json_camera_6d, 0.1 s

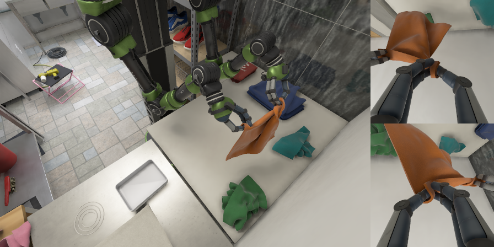R 221 6 634, 80 49 33, 40 -86 31, 0, tips 0 -7 146, 12 5 146, -12 5 148. L 373 -89 695, 1 100 0, 97 -1 25, 0, tips 0 8 145, 12 -4 147, -12 -5 147. Base. Camera 1710, -2 -57 -82
{"right": {"position": [0.221, 0.006, 0.634], "rotation": [-0.440, 0.121, 0.890, 0.399, -0.861, 0.315], "gripper": 0.000, "thumb": [0.000, -0.007, 0.146], "index": [0.012, 0.005, 0.146], "middle": [-0.012, 0.005, 0.148]}, "left": {"position": [0.373, -0.089, 0.695], "rotation": [-0.248, 0.000, 0.969, 0.969, -0.010, 0.248], "gripper": 0.000, "thumb": [0.000, 0.008, 0.145], "index": [0.012, -0.004, 0.147], "middle": [-0.012, -0.005, 0.147]}, "base": [0.000, 0.000, 0.000]}

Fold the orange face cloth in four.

{"right": {"position": [0.204, 0.016, 0.665], "rotation": [-0.469, 0.068, 0.881, 0.407, -0.868, 0.284], "gripper": 0.000, "thumb": [0.000, 0.019, 0.130], "index": [0.012, -0.014, 0.136], "middle": [-0.012, -0.017, 0.136]}, "left": {"position": [0.357, -0.080, 0.725], "rotation": [-0.278, -0.054, 0.959, 0.961, -0.003, 0.278], "gripper": 0.000, "thumb": [0.000, -0.018, 0.130], "index": [0.012, 0.017, 0.135], "middle": [-0.012, 0.017, 0.135]}, "base": [0.000, 0.000, 0.000]}
